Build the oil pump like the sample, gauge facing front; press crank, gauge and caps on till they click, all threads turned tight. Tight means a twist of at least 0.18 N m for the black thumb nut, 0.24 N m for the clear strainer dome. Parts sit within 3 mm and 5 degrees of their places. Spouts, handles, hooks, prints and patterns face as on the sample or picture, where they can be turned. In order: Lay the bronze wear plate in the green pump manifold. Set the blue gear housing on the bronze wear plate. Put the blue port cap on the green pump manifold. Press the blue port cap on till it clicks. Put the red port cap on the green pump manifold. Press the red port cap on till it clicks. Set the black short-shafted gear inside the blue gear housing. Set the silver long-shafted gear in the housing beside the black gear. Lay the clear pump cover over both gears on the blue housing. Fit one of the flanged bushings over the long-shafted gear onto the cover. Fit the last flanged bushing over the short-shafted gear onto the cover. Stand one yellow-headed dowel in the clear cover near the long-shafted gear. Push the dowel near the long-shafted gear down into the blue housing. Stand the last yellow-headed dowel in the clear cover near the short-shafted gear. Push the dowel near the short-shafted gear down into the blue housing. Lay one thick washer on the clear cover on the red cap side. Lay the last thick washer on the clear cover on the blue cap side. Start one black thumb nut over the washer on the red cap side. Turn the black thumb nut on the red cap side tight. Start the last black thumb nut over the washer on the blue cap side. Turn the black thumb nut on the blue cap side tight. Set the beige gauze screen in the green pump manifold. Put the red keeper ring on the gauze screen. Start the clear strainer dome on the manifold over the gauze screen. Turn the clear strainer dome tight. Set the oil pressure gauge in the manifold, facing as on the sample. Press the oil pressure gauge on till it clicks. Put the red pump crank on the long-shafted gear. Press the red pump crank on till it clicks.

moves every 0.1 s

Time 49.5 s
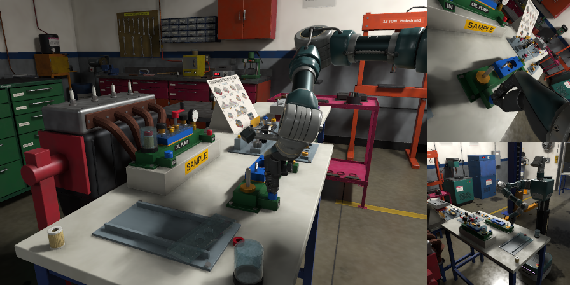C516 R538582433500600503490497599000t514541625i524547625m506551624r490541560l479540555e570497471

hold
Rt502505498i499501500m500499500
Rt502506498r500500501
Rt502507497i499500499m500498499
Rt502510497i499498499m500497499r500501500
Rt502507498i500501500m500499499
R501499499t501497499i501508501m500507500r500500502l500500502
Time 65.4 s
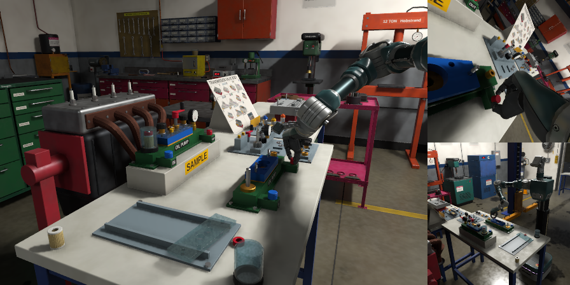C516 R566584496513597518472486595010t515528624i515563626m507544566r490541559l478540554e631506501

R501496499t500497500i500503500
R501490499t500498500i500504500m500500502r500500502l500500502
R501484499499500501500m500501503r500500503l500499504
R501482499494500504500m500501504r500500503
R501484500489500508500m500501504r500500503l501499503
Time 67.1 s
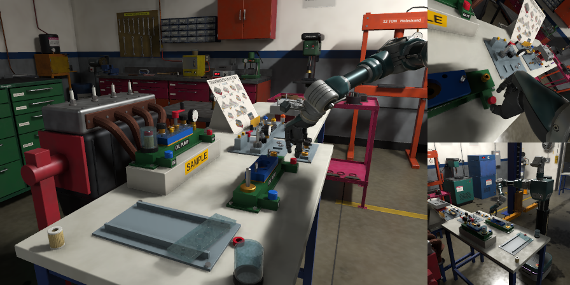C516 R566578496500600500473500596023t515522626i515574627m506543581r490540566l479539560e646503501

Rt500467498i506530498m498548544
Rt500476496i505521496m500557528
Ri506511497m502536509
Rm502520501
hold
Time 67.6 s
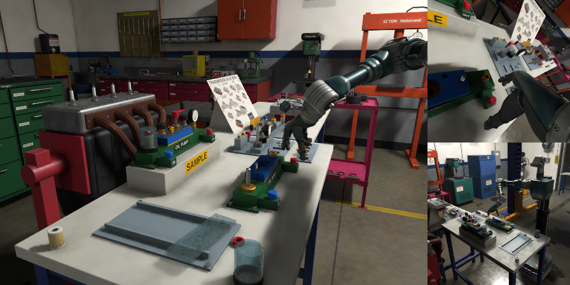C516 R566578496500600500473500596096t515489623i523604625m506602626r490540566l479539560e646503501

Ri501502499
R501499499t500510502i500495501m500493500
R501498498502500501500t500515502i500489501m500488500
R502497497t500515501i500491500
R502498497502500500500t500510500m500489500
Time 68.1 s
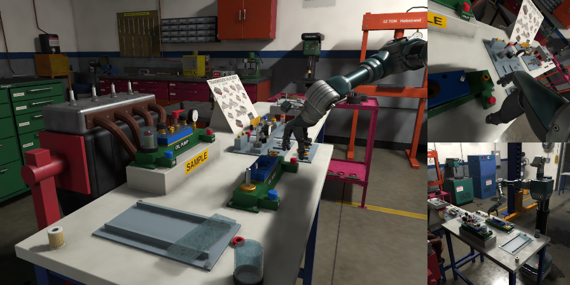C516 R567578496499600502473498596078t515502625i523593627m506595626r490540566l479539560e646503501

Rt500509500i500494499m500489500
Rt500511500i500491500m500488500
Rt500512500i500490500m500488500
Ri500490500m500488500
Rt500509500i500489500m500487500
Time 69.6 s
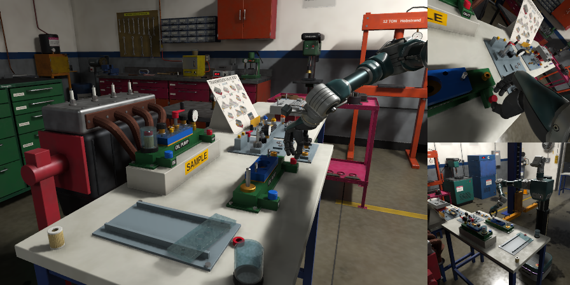C516 R567580495499600503473497596022t515529624i524566625m506566625r490540566l479539559e645503501

Rm500501500
hold
Rt500503500i500496500m500498500
Rt500506500i500493500m500495500
hold
Rt500505500i500493500m500495500
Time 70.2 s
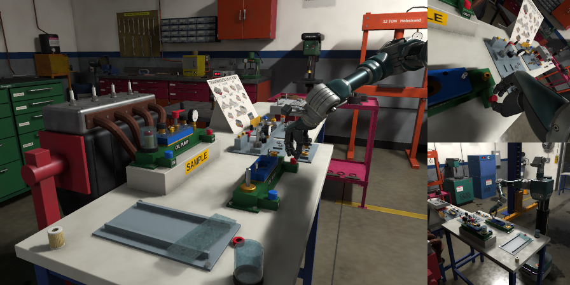C516 R567580495499600503473497596016t515532625i524561626m507563625r490540566l479539560e645503501

Rt500505500i500493500m500495500
Rt500505499i500493499m500495500
Rt500505500i500493499m500495500
Rt500505500i500495500m500495500
Ri500497500m500495500
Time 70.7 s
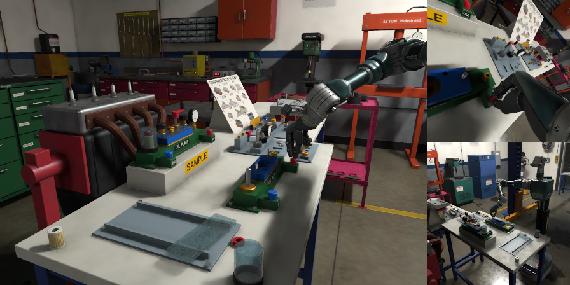C516 R567580495499600503473497596000t515539625i524552626m507555625r490540566l479539560e645503501

Rt500505500m500495500
Rt500503499i499498499m500498499
R501502498t501508497i499496498m499497498r500500498l500500498
R501506498t501511496i498494498m499496498r500500497l501500497
R501508499t500504499i500498499m500499500r500500497
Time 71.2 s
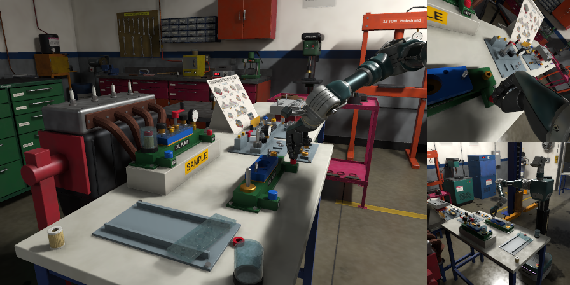C516 R567581495499600503473497596000t515543624i523550625m506551624r490540564l479539557e645504501

R500508499r500500497l501501497
R501509499500500500500t501503499r500500497
R501510498t501507498i499498500m500499500r500501498
Rt502511496i499496499m500497499r500501498l500501498
R502509498r500501497l500500498
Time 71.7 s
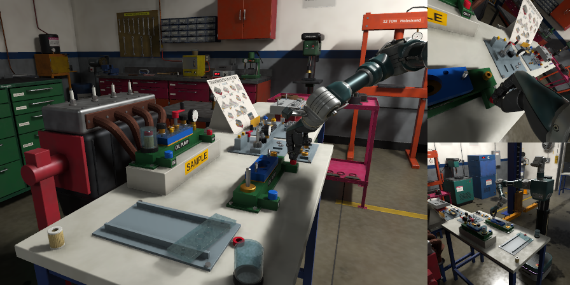C516 R567582495498600504474496596000t514541624i523548625m506550624r490541560l479540554e644504501

R502506498l500500498
R502502498r500501497l500501498
R501499498
R501497498l500501499
Rr499501499l500501499
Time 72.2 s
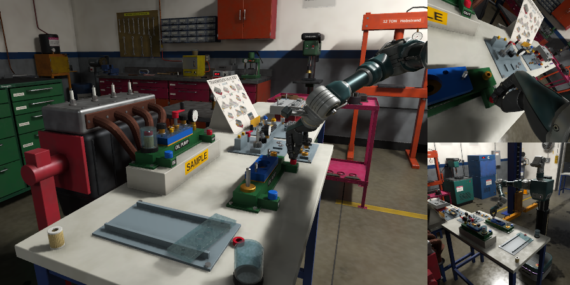C516 R567581495499600503473497596000t515542624i524549625m507550624r490542557l478541552e645504501

Rm499497498r499501499
hold
hold
R500498499
Rt501505498i499500500m500501500r500500501l501499501
Rt501493500i500510501m500510501r500500504l501499503
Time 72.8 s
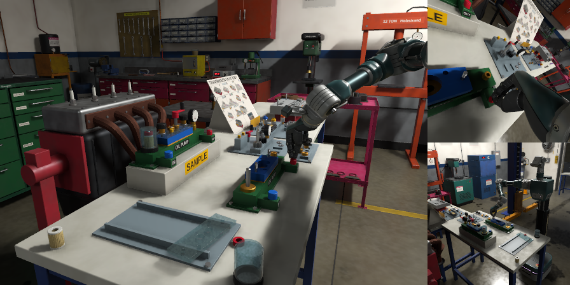C516 R567581495499600503473497596000t515543624i524550625m506552624r490543557l478542552e645504501

Rt500485501i501516501m500515501r500499506l501497506
Rt500484501i502515500m500514501r500499504l501498506
Ri500510500r500499503
R500503499499500500500r500500502l500499502
R500507500r500500502l500500502
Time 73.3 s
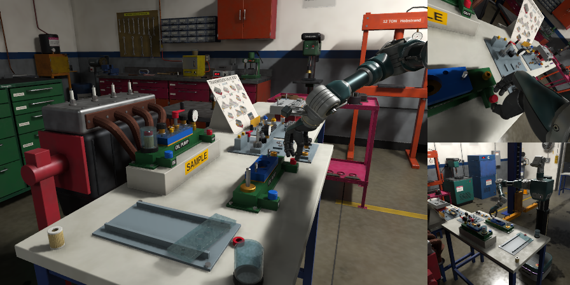C516 R567581495499600502473497596025t515527624i524566626m506567625r490541563l479539558e645504501

R500508500498500499500r500500502
R500507500
R500505500499500500500
Rr500499501
hold
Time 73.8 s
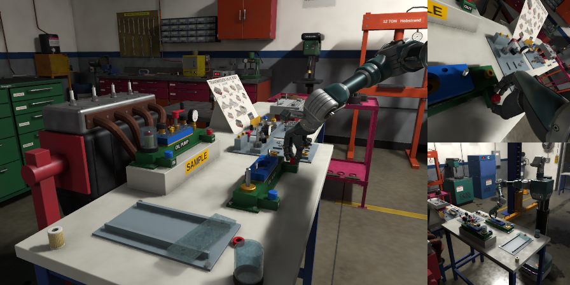C516 R567584496500600500473500596026t515526624i524567626m506567625r490541565l479539559e644504501

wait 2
Rt500505500i500493500m500495500
hold
Rt500505500i500493499m500495500
Rt500504500i500493499m500495500
Rt500504500i500498500m500499500
Rt500503499i499498499m500499499
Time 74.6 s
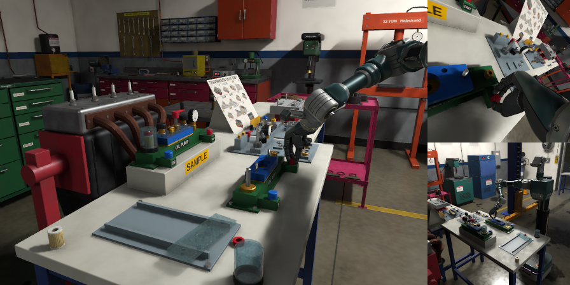C516 R567584496500600500473500596015t515531625i525559626m506562626r490540566l479539560e644504501

Rt501507498i499496498m500497498r500500499l500500499
Rt501511496i498493497m500494497r500500497l501500497
hold
R500498499m500494498r500500497
R501497499r500500497l501500498
Rl500500498
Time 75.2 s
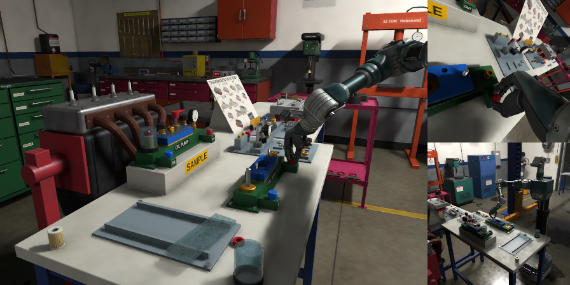C516 R567584496500600500473500596013t515533624i524559625m506561625r490540561l479539556e644504501

Rr500500497l500500498
R500497498500500500500l500500498
Rr500501497l500501498
hold
hold
R501498499t500505499i500497499m500497499
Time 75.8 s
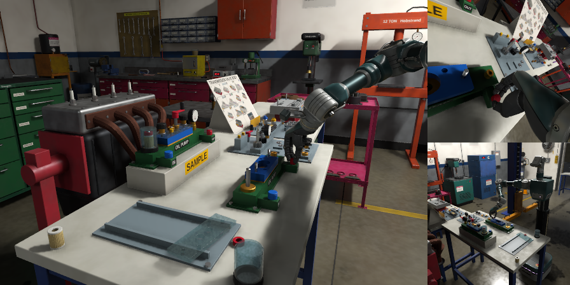C516 R567584496500600500473500596013t515533624i524559625m506561625r490541558l478540553e644504501

R501499499t500499500i500499500m500499500r500499501l500499501
Ri500501500m500501500
Rt500499500i499502500m500502500
R500498498t500498500i500502500m500503500
R500497498t500497500i500503500m500503500
R500490499t500496500i500506500m500504500r500500502l501500502
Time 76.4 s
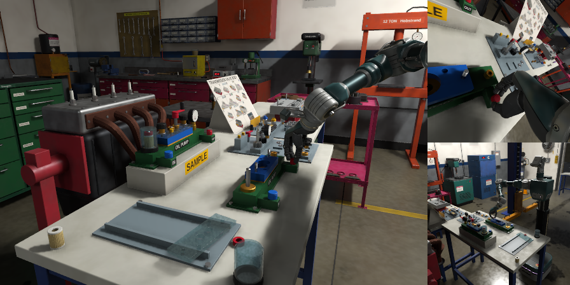C516 R566584496500600500473500596020t515529624i524563626m506565626r490540559l478539554e645504501

R500483502r500500503l501499502
R497479513r500499503l501499503
R494479527501500500500t500499500r500500502l500500502
R490483542r500500502l500500502
R487488550501499501500r500500502l500500502
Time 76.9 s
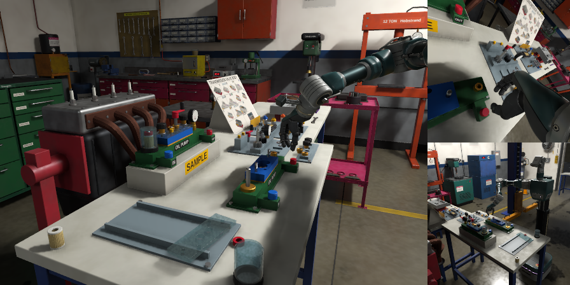C516 R564575506500600501473499596027t515526624i524568626m506568626r490540563l479539557e648502500

R486490554502499501500r500500502e499495501
R487490554r500500502e494495502
R487490554502500501500l500501501e489496502
R487491553r500501501
R487491553502500501500r500501501
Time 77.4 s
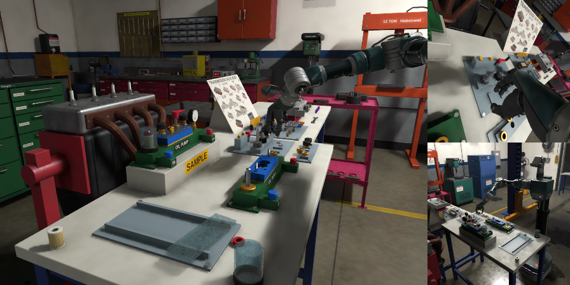C516 R557571533499600502472497596027t515526624i524568626m506568626r490540565l479539559e644500501

R487491552
R488492549502500500500
R489494542502500500500
R492500529502500501500
R496506516502500501500
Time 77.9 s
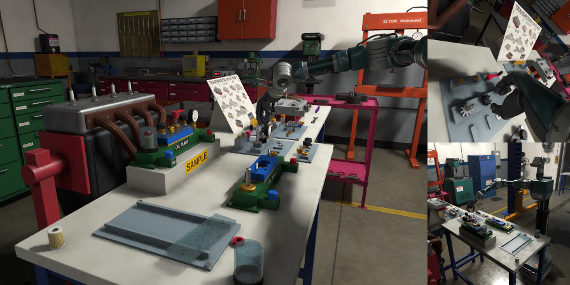C516 R550567559498600504472495596027t515526624i524568626m506568626r490540566l479539559e634500502

R500507506
R501505501
hold
hold
hold
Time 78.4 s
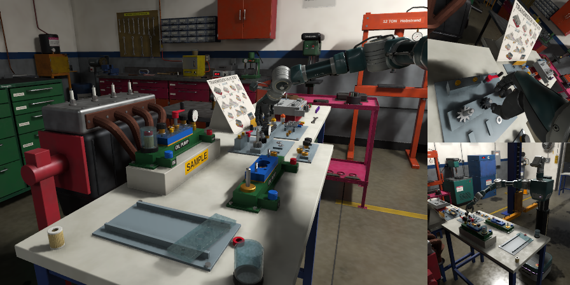C516 R550570561498600505472494596027t515526624i524568626m506568626r490540566l479539559e632501502

R500506498t500501500i500498500m500498499
R501512498t501506499i500496499m500496499r500500499l500500499
R501518499t500501500i500499500m500499500r499500500l501500500
R501519499t500504499i500497499m500498499r500500499
R501517498t500499500i500500501m500500501r500500501l500500501
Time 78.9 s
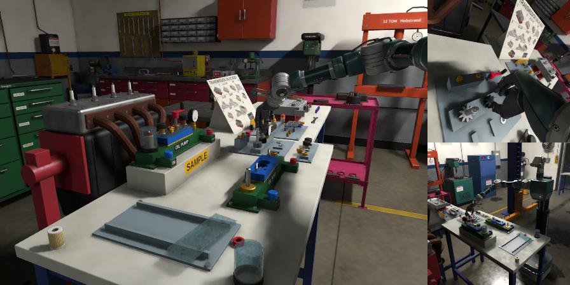C516 R550576561498600505472494596021t515529624i524565625m506565625r490540565l479539559e630503501

R501512499t500502500i500499500m500498500r500499500
R501507499t500506499i499497499m500497499r500500498l500500498
R501503498t500499501i500500499m500501500r499500500l501500500
Ri500501500m500502500r500500501
Rl500500501
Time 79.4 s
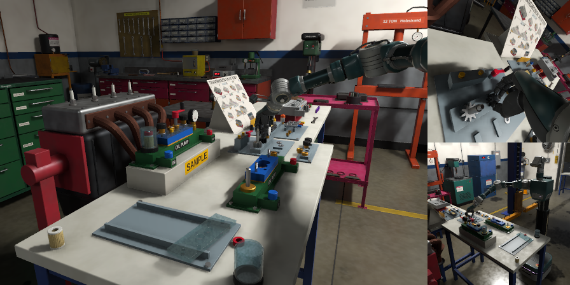C516 R550581561498600505472494596017t515532624i523563625m506564625r490540565l479539559e630505501

hold
R500499499
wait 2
Rt500504500i500498500m500498500
Rt500506500i500496500m500496500
Rt500506500i500496500m500496500
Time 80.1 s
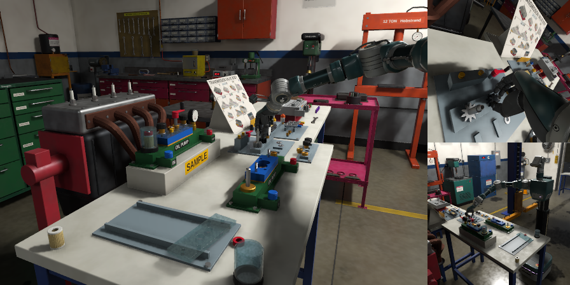C516 R550581561498600505472494596017t515532625i524563625m506564625r490540566l479539559e629505501

Rt500505500i500496500m500496500
Rt500505500i500496500m500496500
Rt500505500i500496500m500496500
Rt500500499i500495500m500495500
Rt500500499i500495500m501500500
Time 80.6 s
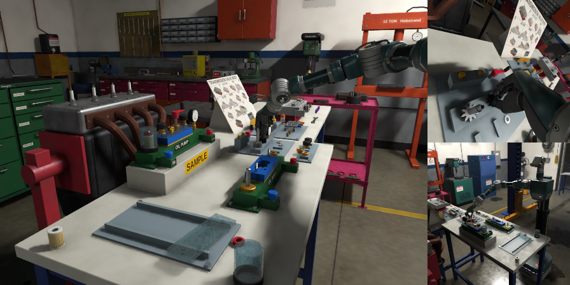C516 R550581561498600505472494596006t515537625i524557625m506559626r490540566l479539559e629505501

Ri500495500
Ri500495500m500501500
Rt500505499i499499499m499496499r500500499
Rt500507498i499499499m499495499r500500497l500500497
R501498498m500496499
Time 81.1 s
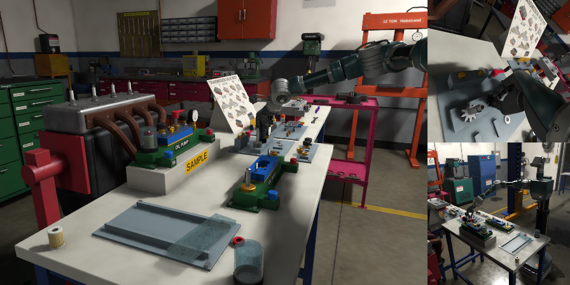C516 R550581561498600505472494596004t515536624i523553625m506557625r490540565l479539559e629505501

R501491498i500498499r500500497
R501482498t500505499r500500497l501501498
R500471499m500496498l501501498
R500462498500498500500r500501498l501501498
R500452496500497500500t500506498r500501498l500501498
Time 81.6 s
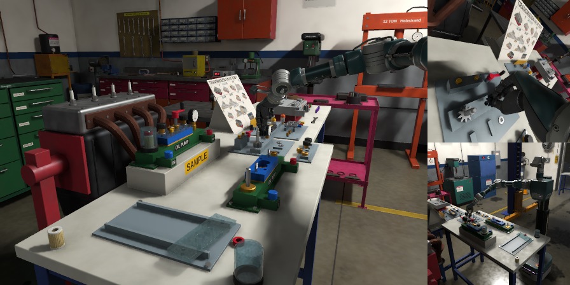C516 R550573561498600505472494596004t515537624i524553625m507557626r490540561l479540555e632502502

R500447491500496500500t500508497m499495498
R497455475500495500500i499498499r500501498l500500498e513486499
R494469458500494499500l500500498e513489499
R492485446500494499500t500507498i499497499r500501498e510494499
R491496443500495500500
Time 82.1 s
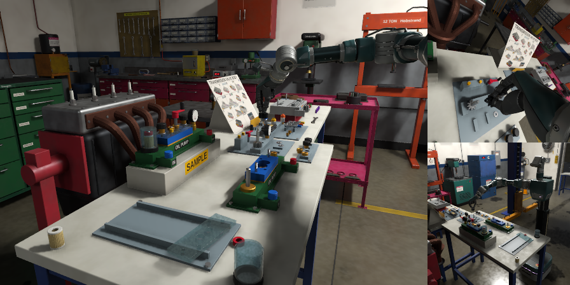C516 R548552546498600506463494593003t516538624i523553625m506557626r490542558l478541552e640496501

R491505442500496500500
R491506443500496500500t499507498r499501499
R492507442499496499500
R491506442499496500500
R491507442500496500500
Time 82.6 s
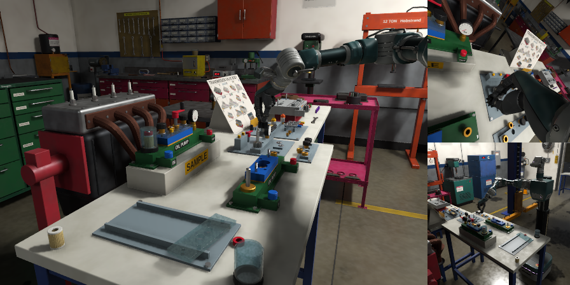C516 R543555517497600505456494590003t515537624i523553625m506557626r490542557l478541552e638497501

R492507442500496500500e481499500
R492506442499496500500e479498500
R492506443499496500500e473498498
R492507443500496499500
R491506444500496499500
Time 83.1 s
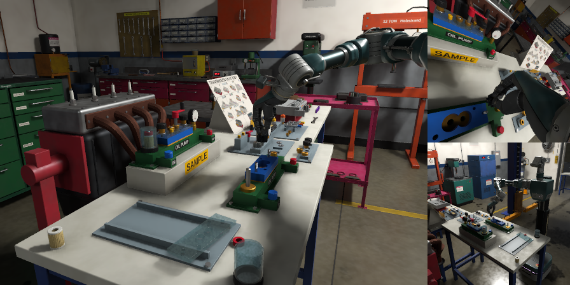C516 R539559488497600505450494586003t515537624i523553625m506557626r490543557l478541552e625496501

R492506448500496500500
R494507455500496500500
R496509469500497500500i500499500m500494498
R498511482499498500500
R500509492
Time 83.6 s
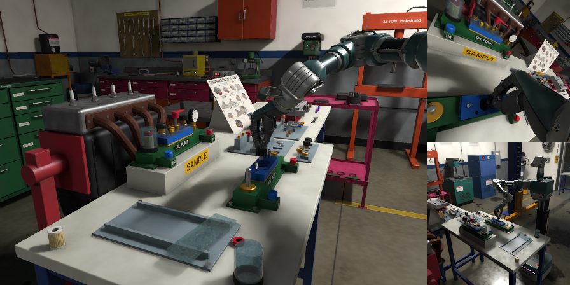C516 R536564468497600505445494583003t515537624i524553625m506557626r490542557l478541552e612498498

R501505497
hold
hold
hold
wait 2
R501501498501497501500
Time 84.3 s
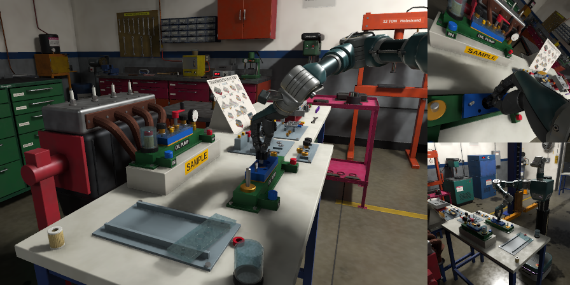C516 R536566468497600504445494583003t515537624i524553625m506557626r490542557l478541552e611499498

R501503498501495501500
R502506498501496501500
R501508498
R501509498
R500507499t498507497m500494496
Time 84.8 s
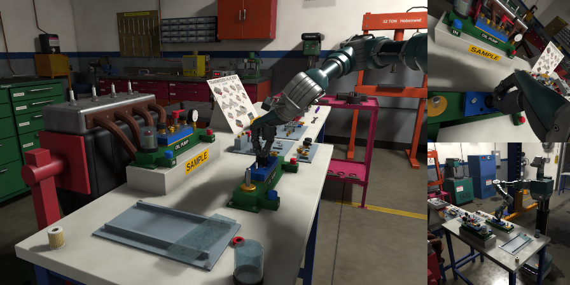C516 R536570468495600505441493580003t515537624i524553625m506557626r490542557l478541552e612501499

R500506499
R500505498
R501506498
R501507499
R501508499
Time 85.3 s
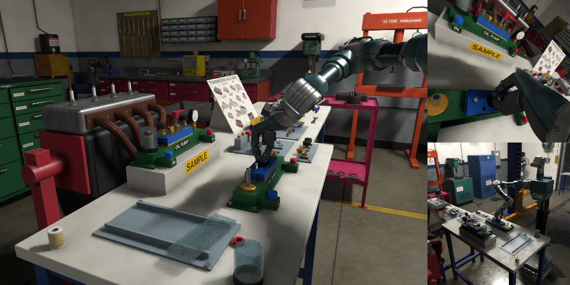C516 R536573468495600505441493580003t515537624i524553625m506557625r490542557l478541552e612503498

R500507499
R500505499
R501503499
R501501498
hold
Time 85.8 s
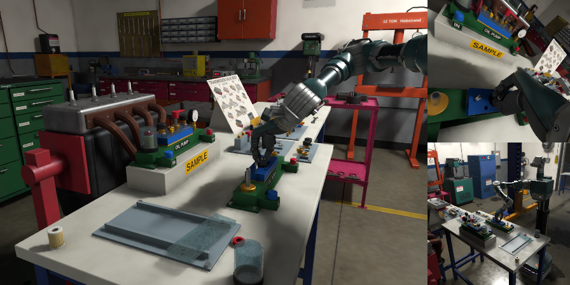C516 R536576468495600505441493580003t515537624i524553625m506557625r490542557l478541552e611504498

hold
hold
Rt499504499m500497499
Rt500501500i500499500m500499500
Rt500499500i500501500m500501500
Rt500499500i500502500m500502500
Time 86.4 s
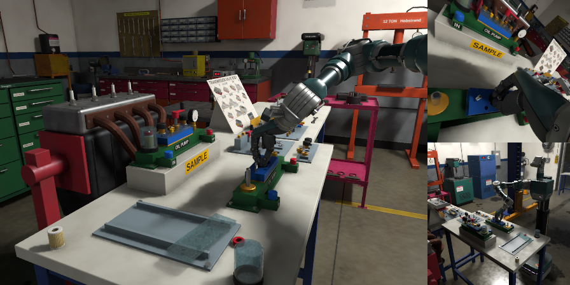C516 R536576468495600505441493580005t515536624i524553625m506558626r490542557l478541552e611504498

R500498499t500498500i500503500m500502500
R500496499t500497500i500504500m500503500
R501490499t500493500i500510500m500506500r500500502l500499502
R501483500t500495500r500500504l501497503
R502477509i500507500r500499503l501499505e513487504
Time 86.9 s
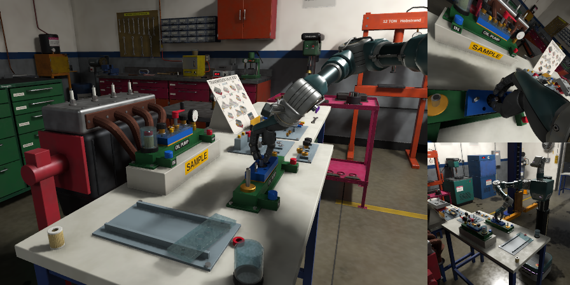C516 R536573468495600505441493580016t515531624i524560625m506563625r490542558l478540553e612502498

R502476522r501497504
R504484538r500498504l500500502
R506493550t500499500r500498503l500500502
R506496557r500500502
R506496557500500500500r500500502l500500502
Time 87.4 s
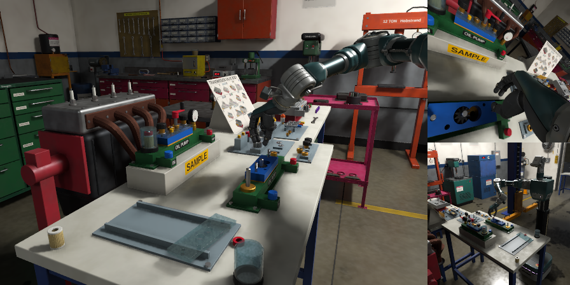C516 R537565486496600505441493580021t515529624i524565625m506565626r490539564l478539558e628498501

R506497556
R506497556
R506497557
R506496557500501500500
R506496557
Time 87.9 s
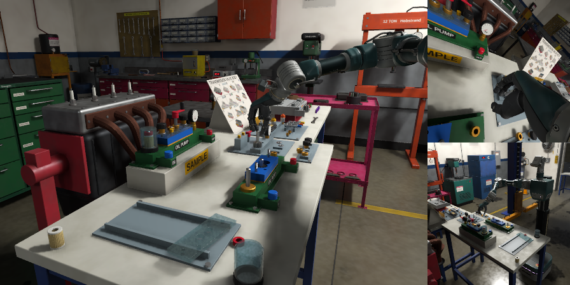C516 R540564519496600505441494581022t515529624i524565625m506565626r490540565l478539559e639499501

R506496556
R506498551501500500500
R505499544
R503503531
R502507518
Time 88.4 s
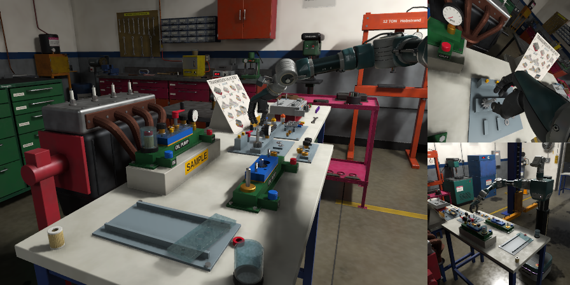C516 R543564544497600505441494581022t515529624i524565625m506565626r490540565l478539559e638499501

R501507506
R501505501
hold
R501500498
hold
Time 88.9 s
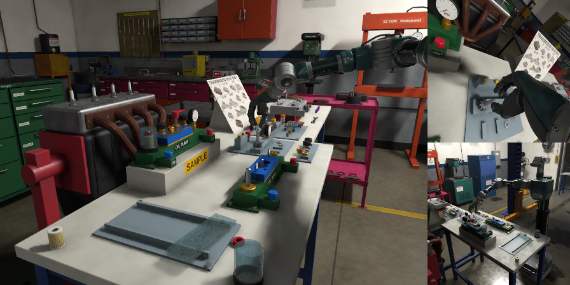C516 R543566546496600505441494581022t515529624i524565625m506565626r490540565l478539559e638500502

hold
hold
R501505498
R501512498
R501518498500501500500e493499501
R501520498
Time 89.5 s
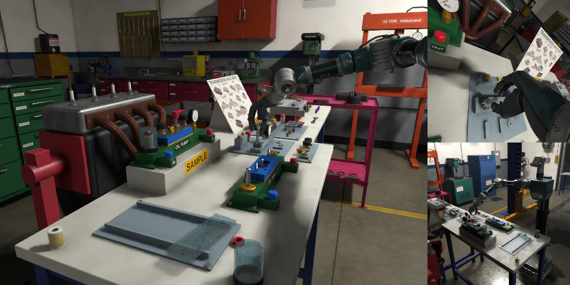C516 R543572546496600505442494581022t515529624i524565625m506565626r490540565l478539559e637501502

R501516498500500500500
R502513497
R501507498
R501504498
hold
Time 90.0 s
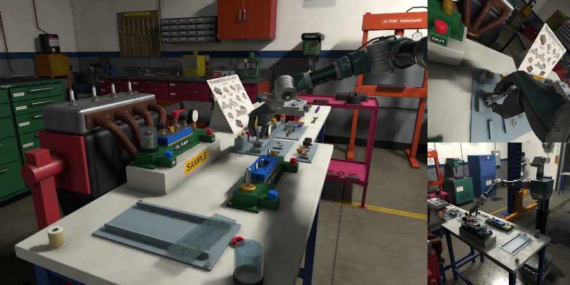C516 R543577546496600505442494581022t515529624i524565625m506565626r490540565l478539559e635502502

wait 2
Rt500504500i500496500m500494500
hold
Rt500504500i500496500m500494499
Rt500504500i500495500m500494499
Rm500495500
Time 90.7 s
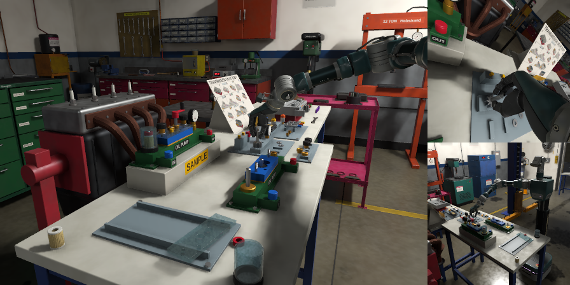C516 R543577546496600505442494581011t515533624i524560625m506558625r490540565l478539559e635502502

Rt500504500i500495500m500498500
Rt500499500i500495500m500502500
Ri500495500
Ri500495500
Rt500505499i499499499m500497499
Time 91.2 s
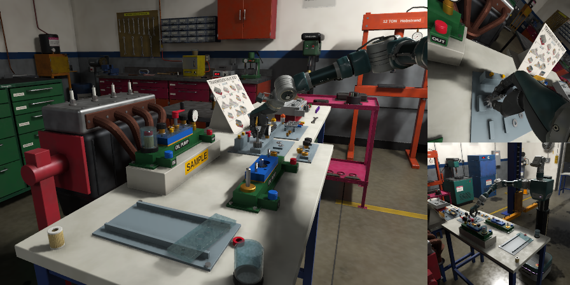C516 R543577546496600505442494581008t515533624i524553626m506558625r490540565l478539559e635502502

Rr500501498l501500498
Rr500500497
R500495499r500500497l501500497
R500488499i500498499r500501497
R500478499t501504499m500497499r500501498l500501498
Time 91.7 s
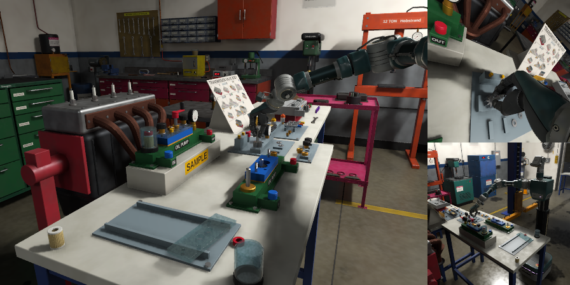C516 R543577546497600505442494581005t515535624i523554625m506557625r490540563l479539557e635501502

R501469498t501505499r500501498l500501498
R500464489t501506498i499498499m500496498r500501498
R498465473500501500500t500507498i499497499r500501497l500501498
R497473458l500501498
R497483450r500501498l500501498
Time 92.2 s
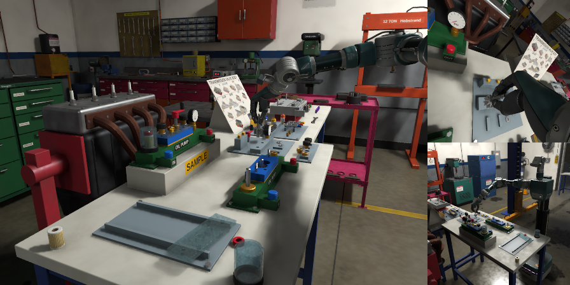C516 R543560537496600505443494582004t515536624i523553625m507557625r490542559l478541553e640498501

R497490447500500499500r499501498
R497494446e496496500
R497495445e492495500
R497495445
R497494445500501500500
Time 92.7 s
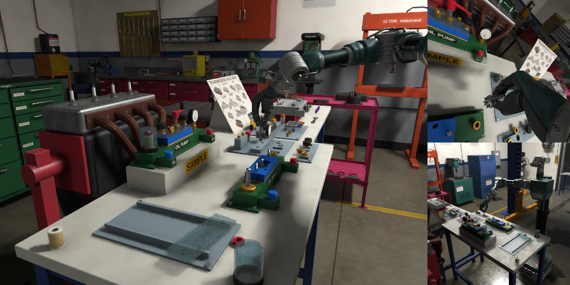C516 R541557509497600505443494582004t515536624i523553625m507557625r490542557l478541552e638496501

R497494446
R497495445
R496496446499500499500e474494499
R497500450
R498506458
